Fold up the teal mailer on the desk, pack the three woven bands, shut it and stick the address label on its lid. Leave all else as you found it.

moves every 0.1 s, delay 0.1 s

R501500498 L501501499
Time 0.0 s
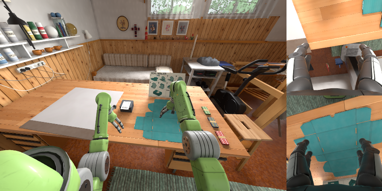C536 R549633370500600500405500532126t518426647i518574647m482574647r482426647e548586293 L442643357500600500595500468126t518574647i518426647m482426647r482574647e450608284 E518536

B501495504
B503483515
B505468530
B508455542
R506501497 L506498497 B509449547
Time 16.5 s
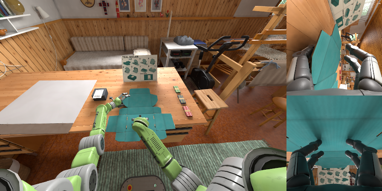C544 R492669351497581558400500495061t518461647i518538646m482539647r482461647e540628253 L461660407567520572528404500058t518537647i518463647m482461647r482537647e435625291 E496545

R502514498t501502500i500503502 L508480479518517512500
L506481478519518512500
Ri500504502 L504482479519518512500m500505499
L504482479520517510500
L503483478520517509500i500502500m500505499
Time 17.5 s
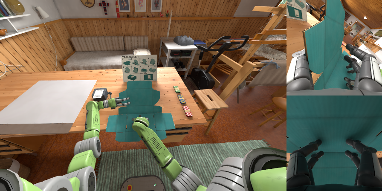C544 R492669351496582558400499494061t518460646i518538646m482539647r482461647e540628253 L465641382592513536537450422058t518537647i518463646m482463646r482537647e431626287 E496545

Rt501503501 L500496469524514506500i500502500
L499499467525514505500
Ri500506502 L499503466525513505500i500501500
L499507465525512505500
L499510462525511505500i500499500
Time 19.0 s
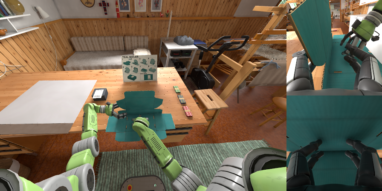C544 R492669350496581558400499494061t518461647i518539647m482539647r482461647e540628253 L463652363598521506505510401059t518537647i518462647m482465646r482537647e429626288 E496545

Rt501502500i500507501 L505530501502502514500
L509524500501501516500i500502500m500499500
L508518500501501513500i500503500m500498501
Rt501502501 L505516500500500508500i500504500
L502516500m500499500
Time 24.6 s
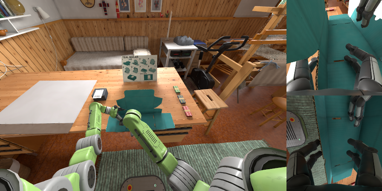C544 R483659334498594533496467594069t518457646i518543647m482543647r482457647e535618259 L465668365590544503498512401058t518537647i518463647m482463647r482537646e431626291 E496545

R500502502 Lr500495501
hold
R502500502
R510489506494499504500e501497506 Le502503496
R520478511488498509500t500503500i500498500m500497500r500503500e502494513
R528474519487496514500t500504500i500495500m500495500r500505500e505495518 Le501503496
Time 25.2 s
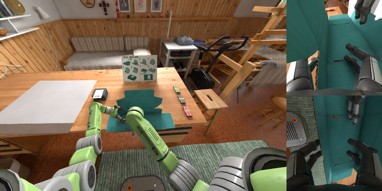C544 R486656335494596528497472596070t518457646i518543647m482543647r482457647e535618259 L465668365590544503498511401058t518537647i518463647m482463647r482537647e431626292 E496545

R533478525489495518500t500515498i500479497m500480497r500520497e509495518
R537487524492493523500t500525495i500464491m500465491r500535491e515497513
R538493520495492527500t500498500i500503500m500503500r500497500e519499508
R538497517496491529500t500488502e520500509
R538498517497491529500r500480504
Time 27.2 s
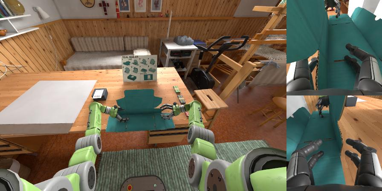C544 R537667370410542508509500600061t518461647i518539647m482539646r482461647e567618298 L465668365590545503498511401058t518537647i518463647m482463647r482538647e431625291 E496545

R498502478500493500500
R499502474500492500500
R492503474500493500500
R483502477500497500500e495500491 Le502510493
R476502481499501500500i500497500
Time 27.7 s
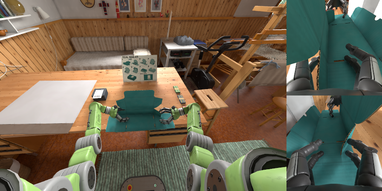C544 R533667358410543499499499600064t518461647i518542647m482539646r482461647e563620291 L465668365589545503497511401057t518537647i518464646m482463647r482537647e430625291 E496545

R471502488499505500500i500496500
R469502494500508501500 Li500502500
R468502501500510501500i500496500
R469502506500513501500 Li500502500
R472502513500514500500
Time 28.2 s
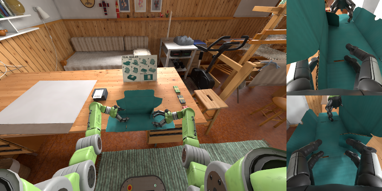C544 R518667354410543511512500599061t518461647i518538647m482539646r482461647e554624277 L465668365590545503498511401058t518537647i518463647m482463647r482537647e431626291 E496545

R479502516500511500500t500498500i500502500m500502500r500498500 Lr500494500
R502502506500496500500i500503500
R527502494500482501500i500504500r500498500
R543502489500479501500i500504500
R549502489500483500500t500503500i500497500m500497500r500503500 Li500505500
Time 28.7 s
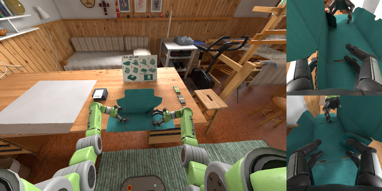C544 R519667355409542507507499600064t518459647i518539646m482540646r482460647e554624278 L465668365590544503498511401060t518537647i518461647m482463647r482537646e431626291 E496545

R552501491500489499500t500509500i500490500m500491500r500509500 Lr500494501
R553500493502495499500t500512500i500488500m500488500r500512500 Li500505499
R547501489505497499500t500512500i500488500m500488500r500512500
R538501480510496500500t500504499i500495499m500495499r500505499 Li500505499
R525502465514494500500t500512496i500482495m500483495r500518495e502507472 Le502504495
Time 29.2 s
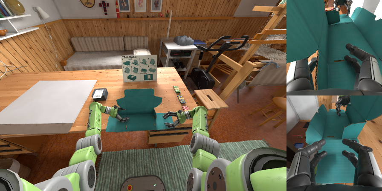C544 R544666348409542497494494600039t518472647i518527647m482528646r482472647e566617287 L465668365590544503498511401059t518537647i518462646m482463647r482538646e431626291 E496545

R514504452517493500500t500503500i500498500m500497500r500503500e491507460 Li500505500
R504507449519493500500t500508499i500490498m500490498r500510498e487497460 Lr500493501e502506494
R495509455518493501500t500497502i500506503m500505503r500495503e485491465 Le502510495
R481510470512495501500i500505502m500504502r500496502e482498472 Li500506500
R470507487505497500500
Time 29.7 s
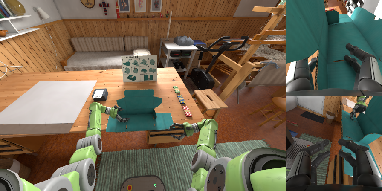C544 R548669326409542501484464592026t518478646i518520646m482521646r482479646e562619269 L465669365590544503498511401059t518537647i518462647m482463647r482536647e431627292 E496545

R469506503501498500500
R475505516499499500500r500499500 Li500506499
R482503523493501500500
R487499526487504500500i500502500
R487496523481507500500 Lr500495500
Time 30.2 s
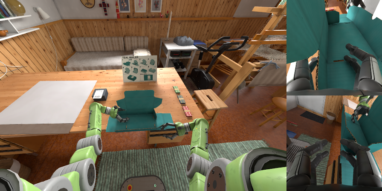C544 R536670330409542499484467593031t518476647i518523647m482524647r482476647e556622266 L465669365589545503498511401058t518537647i518463647m482463647r482537647e431628292 E496545

R484495519478508499500
R479496512480507499500i500503500
R475498507485506499500 Lr500495501
R472499503492503499500i500505501
R470501502497501500500
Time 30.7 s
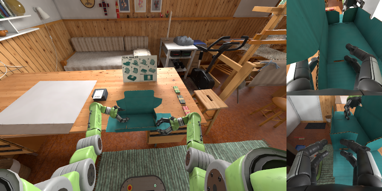C544 R526668337410542496495498600031t518476647i518523646m482524647r482476647e555619272 L465669365589545503498511401058t518537647i518464646m482463647r482537646e431628291 E496545

R470502503i500503501
R474502503t500498500i500504501m500503500r500497500
R498501501t500492500i500510500m500509500r500491500 Li500504500
R524502497t500487499i500515500m500512500r500488500
R538502496t500487499i500514499
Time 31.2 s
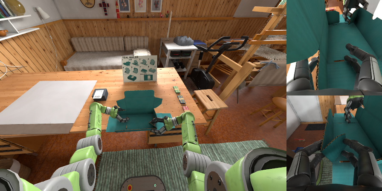C544 R518667337410542496495499600048t518469647i518533647m482529647r482471647e552620270 L465669365590544503498511401058t518537647i518463647m482463647r482537646e431628291 E496545

R537503496t500495500i500506500
R523502498t500501500i500498500
Ri500495500
R500502501
hold
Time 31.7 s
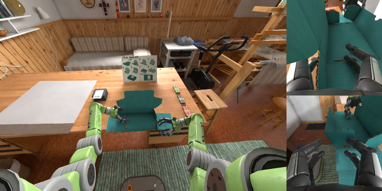C544 R530667335409542496495499600060t518462646i518539647m482536647r482464647e556618271 L465669365590544503498511401058t518537647i518463647m482463647r482537646e431628291 E496545

hold
R511498503512495496500
R522493505524490493500
R527490506529487491500 Li500504500r500495502
R527491506529487491500e504501497
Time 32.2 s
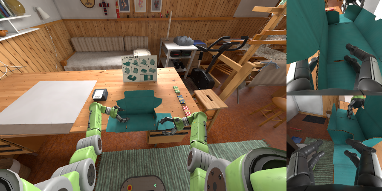C544 R536665336413549498485478596059t518463646i518538647m482536647r482464647e557618271 L465669365590544503498511401058t518537647i518463647m482463647r482537646e431628291 E496545

R527492506529487491500e504504497 Le502504494
R525493505528486492500 Li500504499r500495501
R521497504527484491500
R516503502525482489500
R513505501524481488500
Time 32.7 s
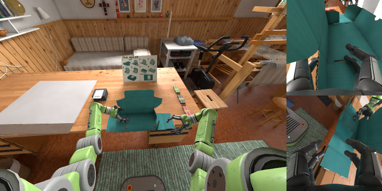C544 R550662337422562505456439566059t518463646i518538647m482536647r482464647e559620269 L465669365589545503497511401058t518537647i518463647m482463647r482537647e431627292 E496545

R513505501524480488500
R513505500523480487500e497504495 Lr500496500
R512506501522482488500
R509515503516487492500
R505526505509493496500
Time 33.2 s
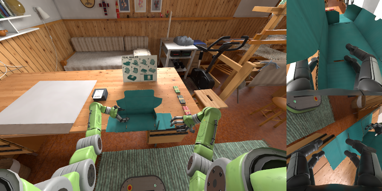C544 R557664337435575509427434518059t518463646i518538647m482536647r482464647e558624267 L465669365589545503498511401058t518537647i518463646m482463647r482537646e431627292 E496545

R498528507504497498500 Li500504500
R490524507
R482513505
R479502503
R485489502500501500500
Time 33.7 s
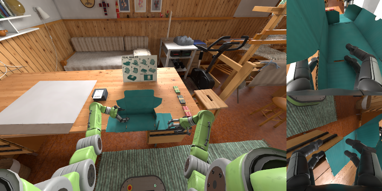C544 R553674339436576510425435511059t518463646i518538647m482536647r482464647e556631267 L465669365589545503498511401058t518537647i518463647m482463647r482537646e431627291 E496545

R493479501500501502500
R496474501500500504500
R494472501500499505500
R489469502501498508500r500500499
R484466503501498511500
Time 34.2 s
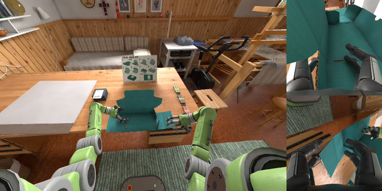C544 R549661339432573511428431511059t518463646i518538647m482536647r482462647e555626266 L465669365589545503498511401058t518537647i518463647m482463647r482537646e431627291 E496545

R479468503500498514500r500502499
R475470503499497517500 Lr500495501
R473475503497497522500r500504500
R473480504494498526500r500504500
R475486505490499527500r500504500e504497511 Li500506499
